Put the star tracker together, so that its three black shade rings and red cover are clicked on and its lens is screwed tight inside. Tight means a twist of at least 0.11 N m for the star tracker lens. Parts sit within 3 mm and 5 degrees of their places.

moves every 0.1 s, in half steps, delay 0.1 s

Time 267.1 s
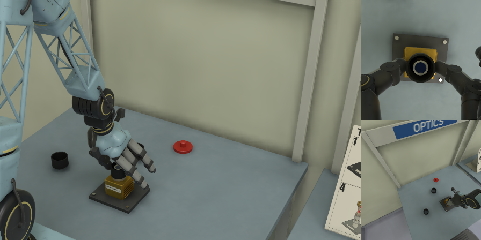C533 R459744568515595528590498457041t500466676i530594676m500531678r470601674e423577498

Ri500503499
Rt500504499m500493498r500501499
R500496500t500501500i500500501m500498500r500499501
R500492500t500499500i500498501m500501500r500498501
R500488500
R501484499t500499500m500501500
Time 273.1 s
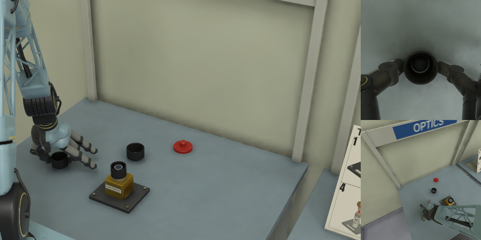C533 R407762601503594533600497500047t500463676i530606672m500534678r470610669e403591530

R503442497500502500500i500502499r500496502
R515416487499510501500
R534406477497516500500e520450408
R555410464497518500500r500496502e526452405
R570424454499520499500e525460409
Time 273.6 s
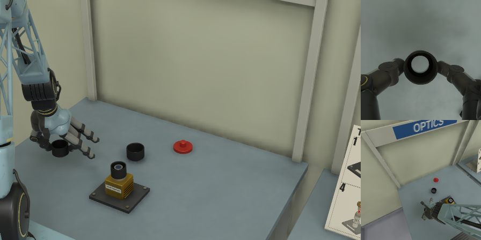C533 R410746599504595532600497494047t500463676i530608671m500533678r470603673e405583515

R580440447500522500500r500495502e523468416
R587450443500522500500e521474422
R591458438497522500500r500497501
R591464438497522500500r500497501
R594472438499522499500
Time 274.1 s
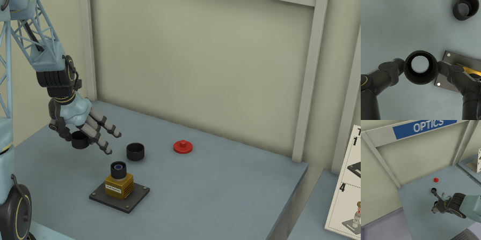C533 R431731586510595531597498475047t500463676i530608670m500533678r470597675e411574493

R594476438500520500500
R594488438500520500500
R587502443500518497500
R562526460500512497500
R531540480
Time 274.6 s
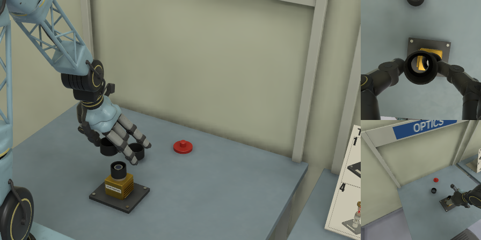C533 R454726570515595529591498458047t500463676i530608670m500533678r470595676e414572482

R511534494
hold
hold
hold
hold
